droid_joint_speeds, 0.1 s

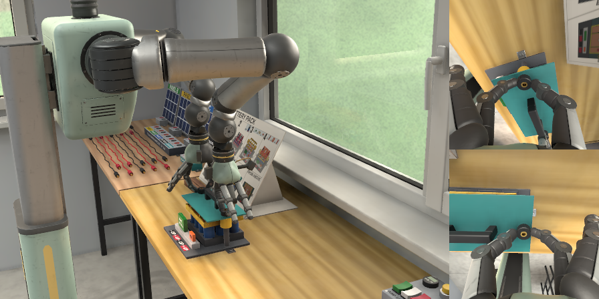R joints 92 15 -122 116 -60 -11 -88, 373 -62 121, -1 0 -100, 10 -100 0, 20, tips 0 -20 144, 23 98 133, 0 17 146, -23 97 133. L joints 86 31 -116 121 -68 -17 -25, 374 132 122, 0 0 -100, 93 -37 0, 20, tips 0 20 145, 23 -97 133, 0 -18 146, -23 -98 133. Torso joints 802. Base. Camera -179 -1441 754, 36 89 -29, 92 -39 -4

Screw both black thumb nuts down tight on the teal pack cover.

[-0.09, 0.00, 0.10, -0.03, -0.18, -0.05, 2.07, 0.96, 0.000, 0.000, 0.000, 0.000, -0.022, 0.017, 0.000, 0.000, 0.000, 0.000, -0.028, 0.015, 0.20, -0.12, -0.28, 0.01, 0.24, 0.07, -1.99, 0.96, 0.000, 0.000, 0.000, 0.000, 0.017, 0.014, 0.000, 0.000, 0.000, 0.000, 0.015, 0.012, 0.002, 0.000, 0.000, 0.00]
